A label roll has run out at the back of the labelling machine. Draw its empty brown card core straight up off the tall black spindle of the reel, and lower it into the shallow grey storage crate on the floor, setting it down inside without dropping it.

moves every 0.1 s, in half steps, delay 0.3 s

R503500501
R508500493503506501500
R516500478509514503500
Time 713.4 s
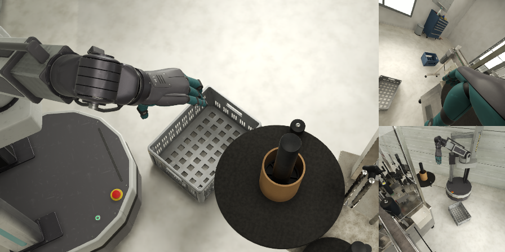C564 R473719369499600500591501542093t515490622i521603619m504605623r487605619l472601598e433683365

R524500463514520504500
R528498451516526505500
R528496443518530505500
R527494439520532504500
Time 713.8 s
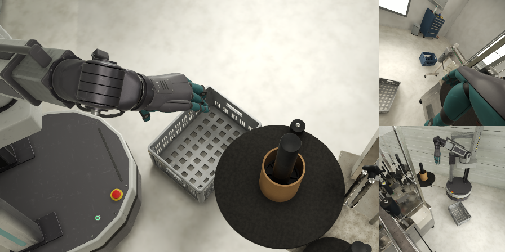C564 R475719366498600505593500536093t515490622i521603619m504605623r487605619l472601598e434683363

R526494437520530504500
R526494437518530503500
R527496441519530500500
R530498448519530500500
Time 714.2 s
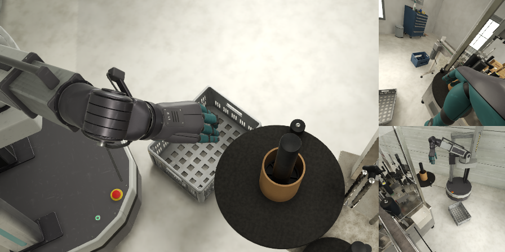C564 R480718353497598520599500514093t515490622i521603619m504605623r487605619l472601598e438682351

R533502454518530498500
R535506457518532496500
R536508461520532496500
R538508462520530496500
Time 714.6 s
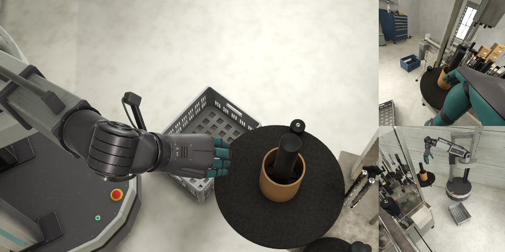C564 R488717340504593536599500489093t515490622i521603619m504605623r487605619l472601598e442683336

R539510464519530494500
R540510466517532493500
R540510468516532491500
R540512468518530490500
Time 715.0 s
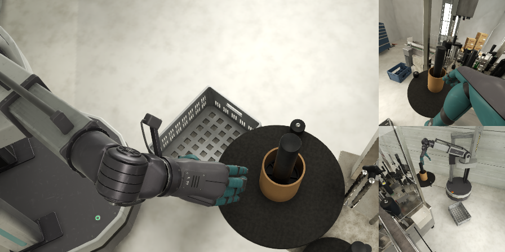C564 R496719331516586547594501466093t515490622i521603619m504605623r487605619l472601598e444688330

R541514472517530488500
R543516476515532489500
R543516484513528489500
R540516493510522491500
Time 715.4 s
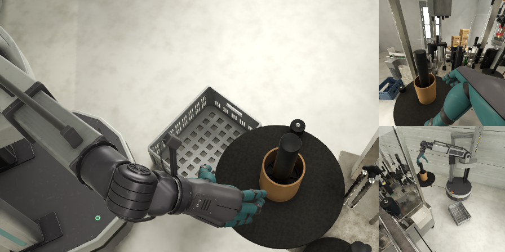C564 R504721325532579552585500448093t515490622i521603619m504605623r487605619l472602598e446692327

R529514499506514494500
hold
hold
hold
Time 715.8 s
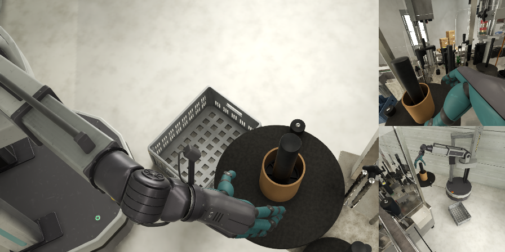C564 R514725321548571552574500432093t515490622i521603619m504605623r487605619l472602598e450700328

hold
hold
R504500505
hold
hold
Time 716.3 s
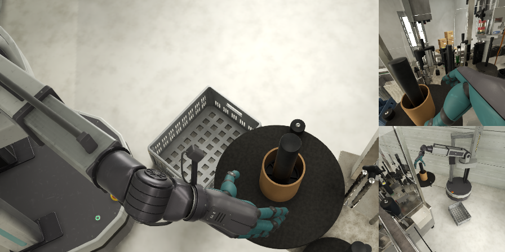C564 R514725321548571552573500432093t515490622i521603619m504605623r487605619l472602598e450700328

R504500505
R512508517
R524520530
R536528539
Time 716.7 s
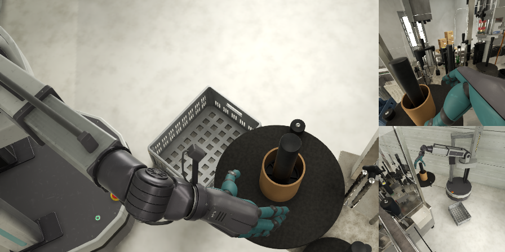C564 R514725322548571552573500432093t515490622i521603619m504605623r487605619l472602598e451700329

R541532548
R541530548500502500500
R537526543
R530520534
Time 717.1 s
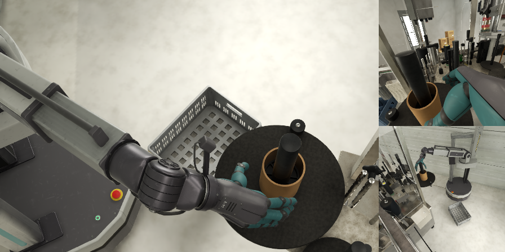C564 R521730329548571552573500432093t515490622i521603619m504605623r487605619l472602598e456705335

R523514524
R513506513
hold
hold
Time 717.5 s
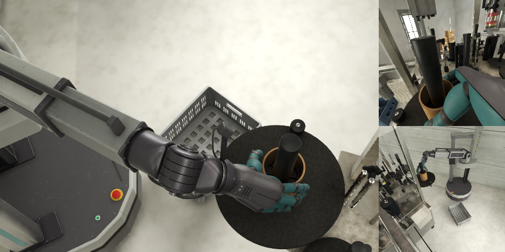C564 R527735336548571552573500432093t515490622i521603619m504605623r487605619l472602598e461709341

Rt500503500i500497501m500497500r500497500l500498501
Rt500505500i500496501m500495500r500495500l500497502
Ri500496501m500495500r500495500
Rt500505500m500495500r500496500
R501500504t500505500m500495500r500496500l500497501
Rm500495500r500496500l500497502
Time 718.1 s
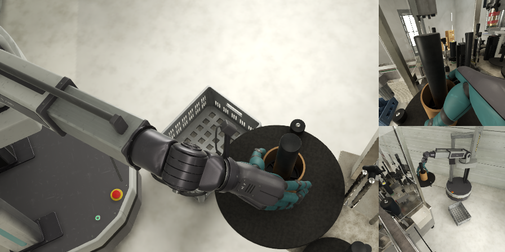C564 R528735337548571552573500432093t515493622i521601620m504603623r488602620l472600599e462709342

Rt500499500i500504499m500495500r500496500l500498501
R503500501m500495500r500496500l500501500
Rm500499500r500496500l500498501
Rt500509501i500497501r500500499
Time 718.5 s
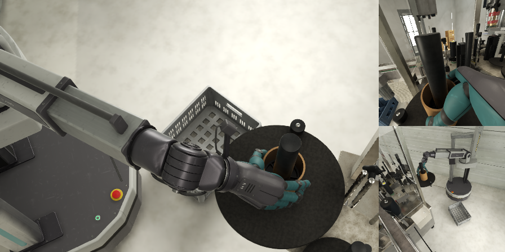C564 R528735337548571552573500432086t515498622i521600620m504596623r488597620l472596601e462709342

Rt500517501i500493502m500498500r500501500
Rt501521500i500491502m500495500r500502500
Rm500493500
Rt500517500i500493502m500491500
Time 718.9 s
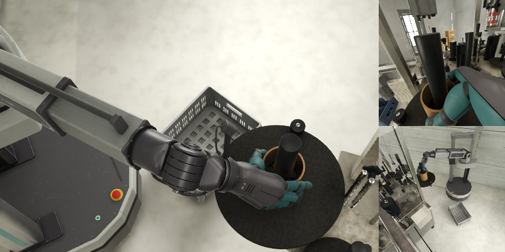C564 R528735337548571552573500432085t515498622i521602620m504595623r488593619l472594602e462709342

Rr500499500
hold
hold
R501480504
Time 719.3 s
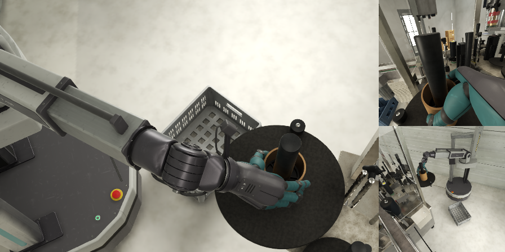C564 R528735337548571552573500432081t515501623i521600620m504594623r488595619l472594602e462709342

R501460504
R501440502
R501428502
R501412502
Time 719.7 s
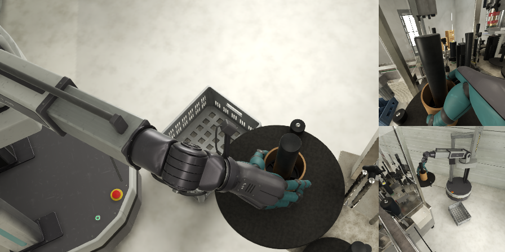C564 R528732337548571552573500432081t515501623i521600620m504594623r488594619l472594602e462706342

R503400503
R503392503
R501390504500498500500
R501390504
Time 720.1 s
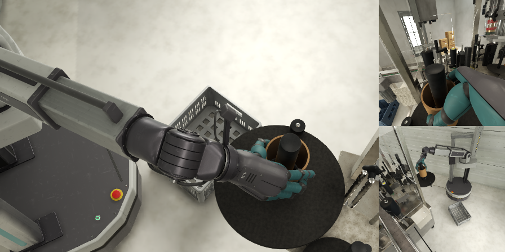C564 R528716337548571551573500431081t515501623i521600620m504594623r488594619l472594602e463689341

R501392504
R501394504
R502402506
R498420520499496498500
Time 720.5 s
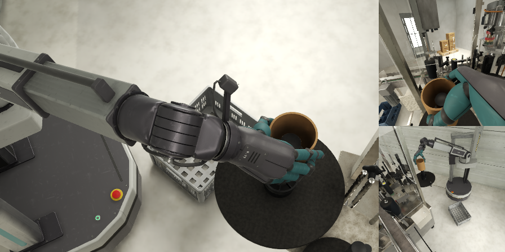C564 R528691337548571552573500432081t515501623i521600620m504594623r488594619l472594602e464668341

R495444537499492498500
R491468556500486500500
R485492572500482500500
R485522585500480500500
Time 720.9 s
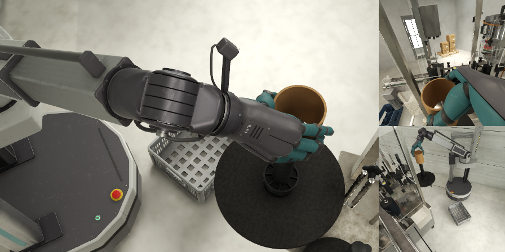C564 R527672340547571552574500433081t515501623i521600620m504594623r488594619l472594602e464652342

R484546589500480500500
R483564585500480500500
R484574581500480500500
R485580576500480500500
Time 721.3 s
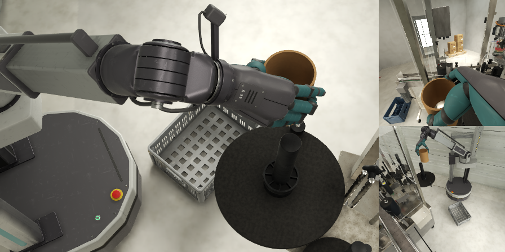C564 R524671353541571557581500442081t515501623i521600620m504594623r488594619l472594602e462653349

R488580573501482502500
R487582571501482502500
R487584569500482500500
R486584568500484500500
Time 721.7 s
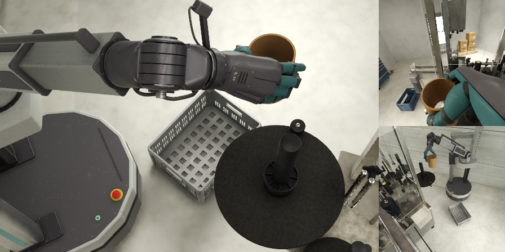C564 R519689373532571563590499456081t515501623i521600620m504594623r488594619l472594602e459672362

R487584569501484502500
R486584568501482502500
R487584569498482501500
R486584568498484501500
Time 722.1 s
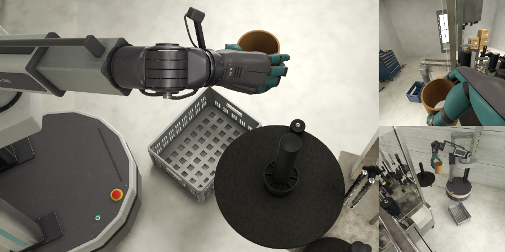C564 R516705386524571566594499466081t515501623i521600620m504594623r488594619l472594602e457684369

R486584568500484500500
R485584566500482500500
R486584568500482500500
R486584568500484500500
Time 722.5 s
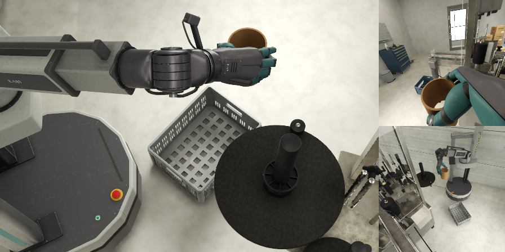C564 R512726403515571569598499480081t515501623i521600620m504594623r488594619l472594602e456705381

R486584568499484503500
R486584568499482503500
R485586566500482500500
R483588566500482500500i499494501
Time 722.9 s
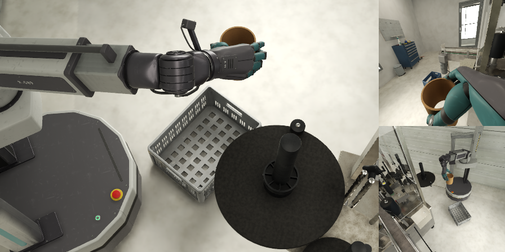C564 R508745418506571570600499493081t515501623i521600620m504594623r488594619l472594602e455720390

R485586564500482500500
R487586563498482501500
R487588563498482501500
R487588563500484500500
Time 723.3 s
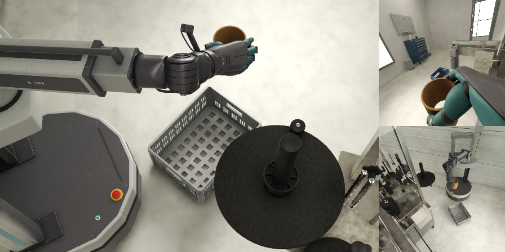C564 R504763432496571571600500507081t515501623i521599620m504594623r488594619l472594602e455736398

R487588563500484500500
R486588561498482501500
R487586559498482501500
R490572547500486500500
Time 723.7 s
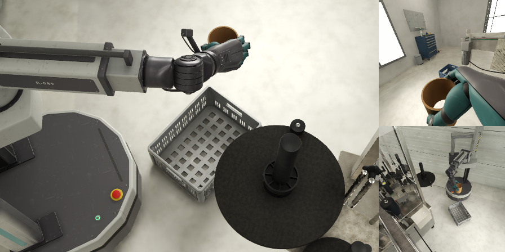C564 R501783446486571569598500520080t515501623i520598620m504594623r488594619l472594602e457752407

R491556538500490500500
R496532520
R500510506500498500500i501497501
hold
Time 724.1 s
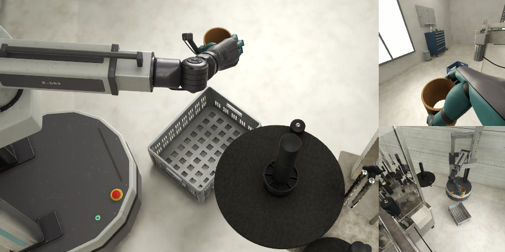C564 R497800458478571567595500531080t515501623i520598620m504594623r488594619l472594602e459765415

hold
hold
hold
R499500498
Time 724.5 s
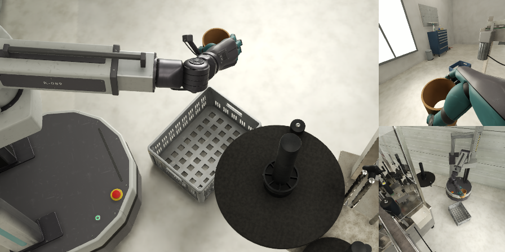C564 R497802459477571567594500533081t515501623i521599620m504594623r488594619l472594602e459766415

hold
hold
R502500499
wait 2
R502504499
R502512499e502510499
R501520502e500520500
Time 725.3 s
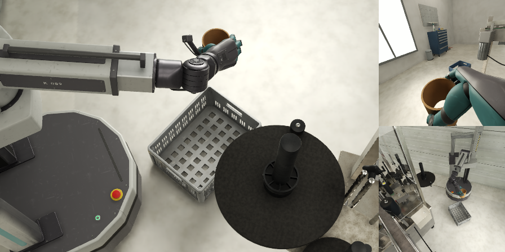C564 R497802459477571567594500533081t515501623i521599620m504594623r488594619l472594602e459766415

R501526502e501526502
R502532499e500532500
R502540499e502538499
R500550500e502546499
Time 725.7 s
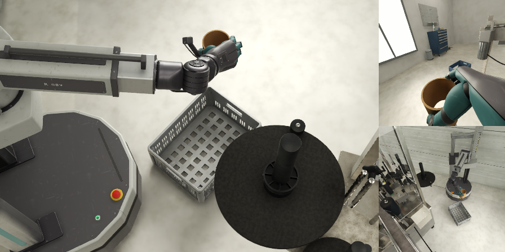C564 R497806459477571567594500533081t515501623i521599620m504594623r488594619l472594602e459770415

R501550502e500548500
R503542501e501542502
R502540499e502540499
R500544500e500542500
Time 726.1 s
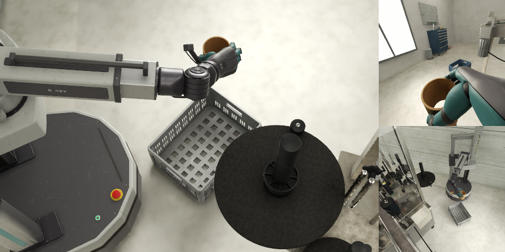C564 R497815459477571567594500533081t515501623i521599620m504594623r488594619l472594602e459780415

R500538500e500536500
R502530499e500530500
R502528499e502528499
R500536500e500536500
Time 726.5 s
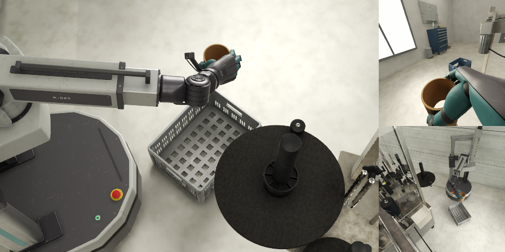C564 R497824459477571567594500533081t515501623i521599620m504594623r488594619l472594602e459789415

R501546502e501544502
R503542501e503540501
R502534499e501534502
R500534500e500534500
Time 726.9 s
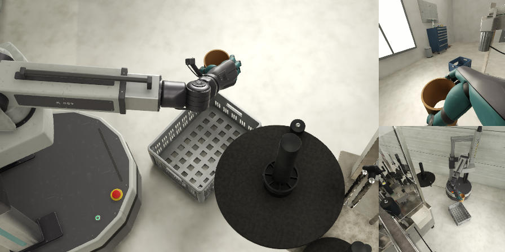C564 R497831459477571567594500533081t515501623i521599620m504594623r488594619l472594602e459794415

R500540500e500540500
R502544499e502544499
R502546499e502544499
R501540502e502538499
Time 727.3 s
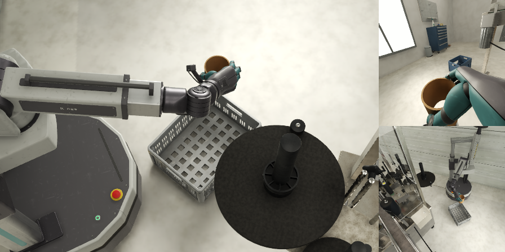C564 R497839459477571567594500533081t515501623i521599620m504594623r488594619l472594602e459802415

R501540502e502538499
R500540500e502538499
R502540499e500540500
R502536499e502536499
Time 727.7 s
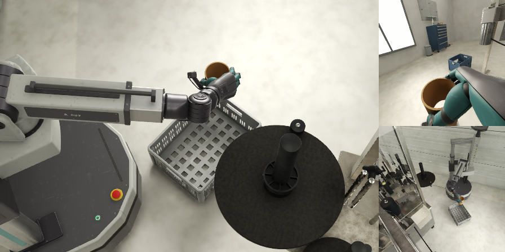C564 R497849459477571567594500533081t515501623i521599620m504594623r488594619l472594602e459814415

R500540500e500540500
R500546500e500544500
R502538499e501538502
R502538499e501538502
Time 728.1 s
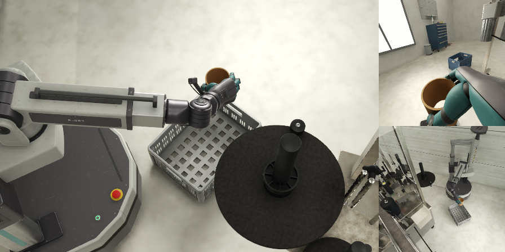C564 R497858459477571567594500533081t515501623i521599620m504594623r488594619l472594602e459823415

R500540500e500540500
R501542502e501542502
R501544502e503542501
R502544499e502542499
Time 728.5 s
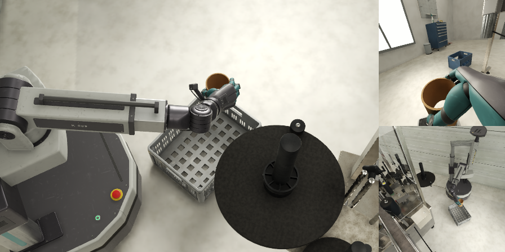C564 R497866459477571567594500533081t515501623i521599620m504594623r488594619l472594602e459829415

R502538499e502536499
R500532500e502530499
R500526500e500528500
R500520500e500522500
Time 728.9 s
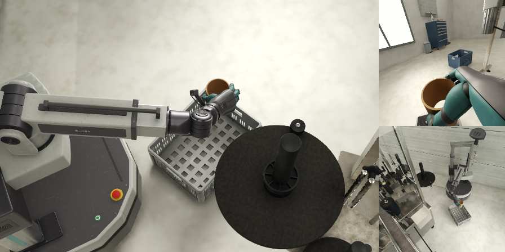C564 R497875459477571567594500533081t515501623i521599620m504594623r488594619l472594602e459839415

R500512500
hold
Ri500497501
hold
